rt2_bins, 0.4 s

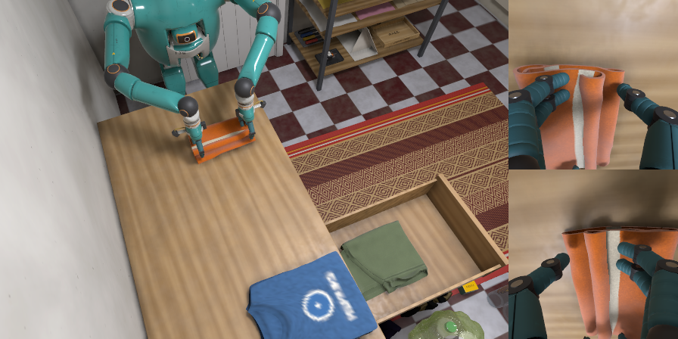R 629 -120 848, 7 0 -100, -100 3 -7, 58, tips 0 -38 146, 12 37 147, -12 37 147. L 621 93 845, 5 0 -100, 100 -1 5, 58, tips 0 38 146, 12 -37 147, -12 -37 147. Base. Camera 1502 -203 2103, -48 17 -86, 38 93 -2

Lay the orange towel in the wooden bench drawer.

0 129 128 130 128 110 128 137 128 128 128 128 128 128 128 128 128 128 128 130 129 110 128 137 128 128 128 128 128 128 128 128 128 128 128 128
